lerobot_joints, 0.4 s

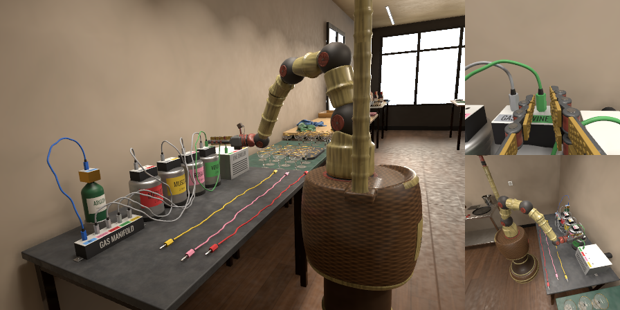R joints 32 18 66 62 134 64 24, 786 -259 998, 99 14 -3, 14 -99 -2, 24. Torso joints 206. Base. Camera -141 1105 1265, 50 -84 -21, -87 -50 -6
{"j1.pos": 31.9, "j2.pos": 18.2, "j3.pos": 66.2, "j4.pos": 62.0, "j5.pos": 134.4, "j6.pos": 63.7, "j7.pos": 24.3, "grip.pos": 18, "t1.pos": 206.2, "forward.pos": 0.0, "left.pos": 0.0, "turn_left.pos": 0.0}

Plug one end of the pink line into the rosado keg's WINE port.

{"j1.pos": 39.1, "j2.pos": -0.9, "j3.pos": 73.5, "j4.pos": 76.4, "j5.pos": 127.2, "j6.pos": 60.6, "j7.pos": 25.3, "grip.pos": 21, "t1.pos": 210.0, "forward.pos": 0.0, "left.pos": 0.0, "turn_left.pos": 0.0}
